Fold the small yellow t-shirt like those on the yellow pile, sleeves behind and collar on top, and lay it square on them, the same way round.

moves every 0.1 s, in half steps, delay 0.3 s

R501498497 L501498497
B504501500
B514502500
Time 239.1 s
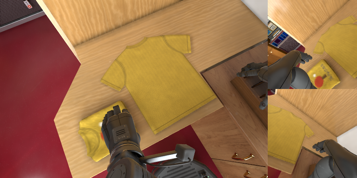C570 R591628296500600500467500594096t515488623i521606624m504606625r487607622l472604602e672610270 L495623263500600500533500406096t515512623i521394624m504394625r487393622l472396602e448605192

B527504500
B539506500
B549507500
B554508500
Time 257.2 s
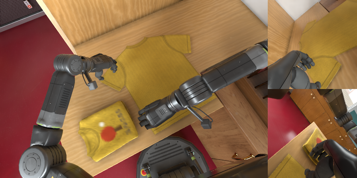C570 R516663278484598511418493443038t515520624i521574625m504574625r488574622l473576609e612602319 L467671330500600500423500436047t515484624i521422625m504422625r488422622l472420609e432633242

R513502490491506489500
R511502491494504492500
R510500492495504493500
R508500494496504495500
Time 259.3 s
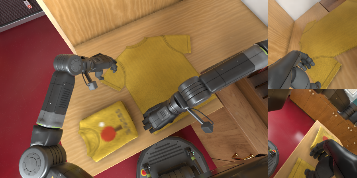C570 R521665273500600500413500450038t515520624i521574625m504574625r488574622l473576609e610602319 L467671330500600500423500436047t515484624i521422625m504422625r488422622l472420609e432633242

R504532500 L506516500
R504530500 L506516500
R504530498 L506514500
R502526499 L506512500
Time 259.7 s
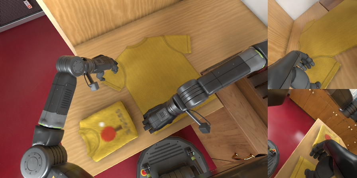C570 R521671274500600500413500451038t515520624i521574625m504574625r488574622l473576609e610604320 L468674330500600500423500436047t515484624i521422625m504422625r488422622l472420609e432635242

R502520499 L504508500
R502510499
hold
L504498498
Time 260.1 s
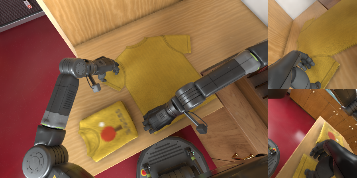C570 R521677274500600500413500451038t515520624i521574625m504574625r488574622l473576609e609607320 L469677331500600500423500436047t515484624i521422625m504422625r488422622l472420609e433636242

hold
hold
hold
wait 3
R502500499 L504498500
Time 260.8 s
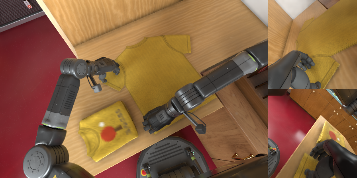C570 R521678274500600500413500451038t515520624i521574625m504574625r488574622l473576609e608608320 L469678331500600500423500436047t515484624i521422625m504422625r488422622l472420609e433637242

R502502499 L504500500
R502504499 L502504499
R504506498 L502506499
R504506498 L502504499
R502506499 L504504498
R502504499 L503504497
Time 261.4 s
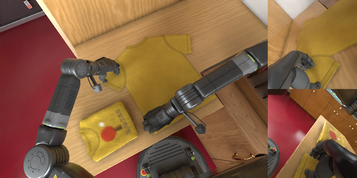C570 R521679274500600500413500451038t515520624i521574625m504574625r488574622l473576609e608608321 L469679331500600500423500436047t515484624i521422625m504422625r488422622l472420609e433637243

R501504497 L501506497
R501504497 L502506499
R502506499 L502506499
L502506499
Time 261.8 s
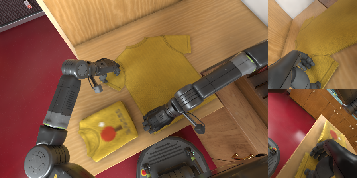C570 R521680274500600500413500451038t515520624i521574625m504574625r488574622l473576609e608609321 L469680331500600500423500436047t515484624i521422625m504422625r488422622l472420609e433637242

L502506499
hold
Rt500500501
hold
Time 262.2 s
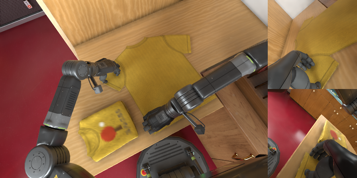C570 R521681274500600500413500451039t515520624i521573625m504574625r488574622l473576609e608609321 L469681331500600501423501436047t515484624i521423625m504423625r488422622l472420609e433638242

Lt499499501m500499501
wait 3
Rt500504500i500497500m500497500r500497500l500497500 Lt500496500i500503500m500503500r500503500l500502500
R504504500t500506500i500495500m500495500r500495500l500495500 L504508500t500494499i500505500m500505500r500505500l500505500
R507504501i500495500r500495500 L505506502m500505500r500505500
R508504503t500506500i500495500m500495500r500495500l500495500 L505506502t500494500i500505500m500505500r500505500l500505500
R508504503t500506499i500495500m500495500r500495500l500495500 L505504502t500496500i500505500m500505500r500505500l500505500
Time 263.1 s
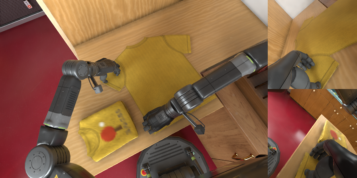C570 R521680274500600500413500451038t515520625i521573625m504573625r488573622l473576609e608609321 L469680331500600500423500436046t515484625i521423625m504423625r488422622l472420609e433638243

R507504501t500506500i500495500m500495500r500495500l500495500 L505504502t500496500i500505500m500505500r500505500l500505500
R507502501t500506500i500495500m500495500r500495500l500495500 L507506501t500495500i500505500m500505500r500505500l500505500
R508502503i500495500m500495500r500495500l500495500 L507506501t500495500i500505500m500505500r500505500l500505500
R508504503t500506500i500494500m500495500r500495500l500495500 L505506502t500495500i500505500m500505500r500505500l500505500
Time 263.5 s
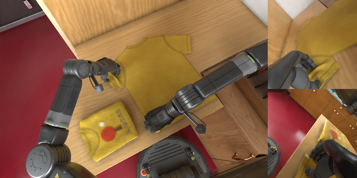C570 R522680274500600500413500451027t515525625i521567626m504567625r488567622l472569609e609609321 L470680332500600501423501436035t515479625i521428625m504429625r488429622l472427609e433638243

R507504501t500506500i500494500m500495500r500495500l500495500 L505506502t500494500i500505500m500505500r500505500l500505500
R507504501t499506500i500494500m500495500r500495500l500495500 L505506502t500494500i500505500m500505500r500505500l500505500
R508504503t500507500i500494500m500495500r500494500l500495500 L505506502t501494500i500506500m500505500r500505500l500505500
R508504503t500507499i500494500m500495500r500494500l500495500 L505506502t501494500i500506500m500505500r500505500l500505500
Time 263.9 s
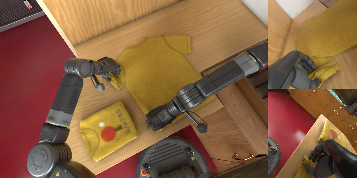C570 R523680275500600500413500451015t516530625i521560626m504561625r488561622l472563609e611610321 L472680333500600501423501436025t515475625i521434625m504435625r488435622l472433609e434638244

R508504503t500508499i500493499m500495500r500494500l500495500 L505506502t501494500i500506500m500505500r500505500l500505500
R507504501t500508499i500492498m500494500r500494500l500494500 L505506502t500494500i500506500m500505500r500505500l500506500
Rt500506499m500494499r500494499l500494500 L505506502t500493500i500506500m500505500r500505500l500506500
R504506500t500502499i500496499m500493499 L505506502t500493500i500507500m500505500r500505500l501506500
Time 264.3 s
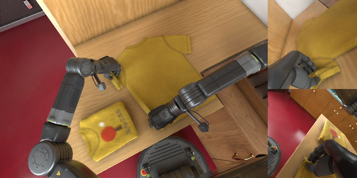C570 R524680276500600500413500451004t515536625i521554626m504555626r488554622l472557609e612610321 L472680333500600501423501436013t515469625i521440626m504441625r488441622l472439609e435638245

Rt501515496i499491497m500496498 Lt500493499i500507499m500505500r500505500l501506500
R504504500t502526490i498485494m501494496r500499500 Lt500492499i500507498m500506499r500506500l500505500
Rt504535484i497480491m501492495 Lt500495498m500506499
Lt501489497i499506498m500503499
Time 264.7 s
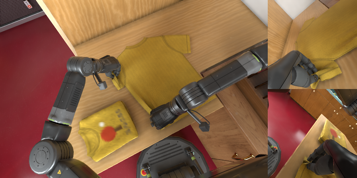C570 R525680276500600500413500451000t515537626i522552626m504551626r487548622l472550609e613610321 L473680334500600501423501436003t515464626i521446626m504446626r488447622l472446609e435638246

Lt502477492i498511496m500505497
R502504499 L501506497t503467486i498517493m501507495
Rt504533484 Lt504464483i498519491m501508495
hold
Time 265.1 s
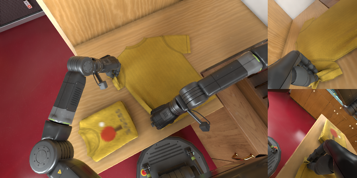C570 R525680276500600500413500451000t515539625i522552626m504551626r487547622l472549609e613610321 L474680334500600501423500436000t515464626i522449626m504449626r488453622l472451609e435638246

Lm500508496
hold
hold
Re495486498
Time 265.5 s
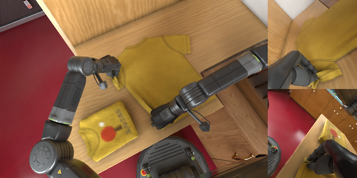C570 R525680276500600500413500451000t515540625i523552626m504551626r487547622l472549609e613610321 L474680334500600500423500436000t514462625i521449626m505449625r488453622l472451609e435638246

Re488456492
Re479440487
Re473430481
Re471432477
Re474438479
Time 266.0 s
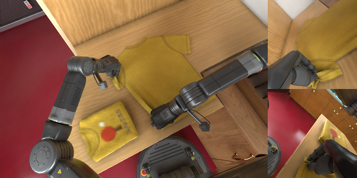C570 R525680276500600500413500451000t515540625i523552626m504551626r487547622l472549609e612606320 L474680334500600500423500436000t514462625i521449626m504449625r488453622l472451609e435638246

hold
hold
hold
hold
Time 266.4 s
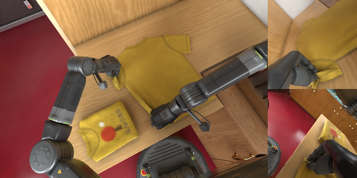C570 R525680276500600500413500451000t515540625i523552626m504551626r487547622l472549609e607593316 L474680334500600500423500436000t514462625i521449626m504449625r488453622l472451609e435638246

hold
R504502500 L502500499498500501500
R504500500 L504492500
R504496500 L507484501499500503500
R504494500 L510478502499500503500
R506492500501498502500 L510472504499502503500
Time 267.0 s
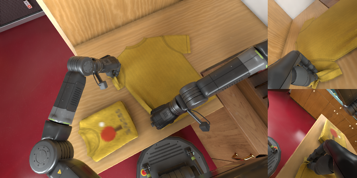C570 R525680276500600500413500451000t515540625i523552626m504551626r487547622l472549609e607592316 L474680334500600500423500436000t514462625i521448626m504449625r488453622l472451609e436638247

R506490500 L512470503499502503500
R506488500499500503500 L515468505497502503500
R505488502 L518468507497502503500
R507488501497500503500 L520466511495502504500
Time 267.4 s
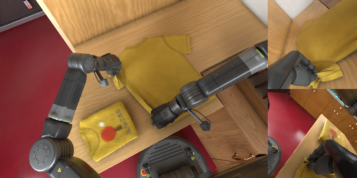C570 R526680276500600500413500450000t515540625i523551626m504551626r487547622l472549609e608592316 L475677335499600499423498436000t514462625i521449626m504449625r488453622l472451609e436636248

R510488502 L523466512496504506500
R510488502497500503500 L525466513494504507500
R510488502 L530470514494504507500
R510490504498500505500 L533470516495504509500
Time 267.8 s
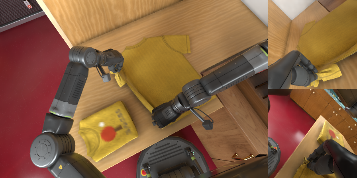C570 R526677277498600499413498450000t515540625i523551626m504551626r487547622l472549609e611593316 L478671337497600497422495438000t514461625i521449626m504449626r488453622l472451609e438633252

R513490505498500505500 L534472518495504509500
R513490505498500505500 L536476519493506509500
R513492505497500503500 L539480520493506509500t506468485
R513494505498500505500 L542484522494506511500
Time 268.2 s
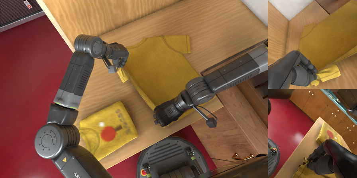C570 R528675278496600498413495450000t515540625i523551626m504551626r487547622l472549609e616595316 L483665339492599493421489440000t513460625i521449626m504448626r488453622l472451609e443628258

R513496505496500506500e529514503 L542488522494506511500
R513496505496500506500e528514499 L542496522494506511500e552478541
R513498505e531520502 L542500522494506511500
R512500503498500505500e524524501 L541504520494506511500
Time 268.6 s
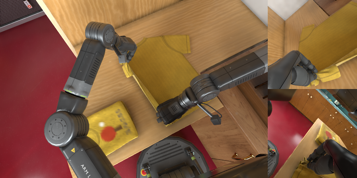C570 R530674279493600496414492450000t515540625i523551626m504551626r487547622l472549609e622598317 L490661344485598489419481444000t513460625i521449626m504448626r488453622l472451609e452624266

R512502503498500505500 L538508519493506509500
R510504504498500505500 L536516519493506509500
R510504504497500503500 L534518518495506509500
R510506504497500503500 L533522516497504508500
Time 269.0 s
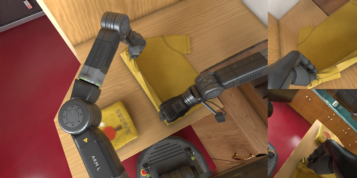C570 R533674280489599494414487451000t515540625i523551626m504551626r487547622l472549609e627601316 L498661348477596485419473448000t513460625i521449626m504448626r488453622l472451609e462620274

R510506502497500503500 L530524514497504508500
R507506501497500503500 L526526511497504508500
R505508502499500503500 L522528510497504508500
R505508502499500503500 L518528507498504505500
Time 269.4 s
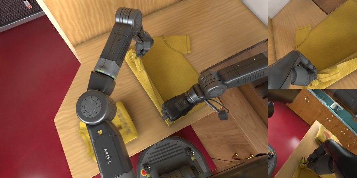C570 R535675282486599492414484451000t515540625i523551626m504551626r487547622l472549609e632605316 L504665352471594482419466453000t513459625i521449626m504447626r488453622l472451609e473620279

R504508500499500503500 L516526506498502505500
R504508500 L513526505500502504500
R502506499 L510524504499502503500
R500506500 L507522501499502503500
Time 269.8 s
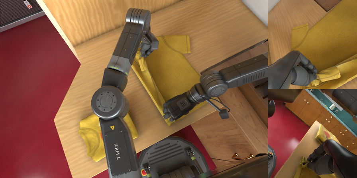C570 R536677282484598491415481451000t515540625i523551626m504551626r487547622l472549609e635608316 L509671354466592481419461456000t513459625i521449626m504447626r488453622l472451609e483622282

R499506498499500503500 L504520500
R501506497 L504518500
R502504499 L503514501
L502508499
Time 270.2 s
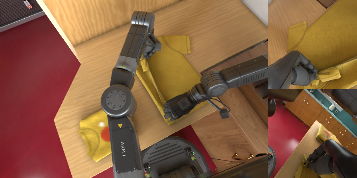C570 R537678283483598490415480451000t515540625i523551626m504551626r487547622l472549609e636610316 L511676356463591480420458457000t513459625i521449626m504447626r488453622l472451609e488624283

R499502498
L498500496
hold
hold
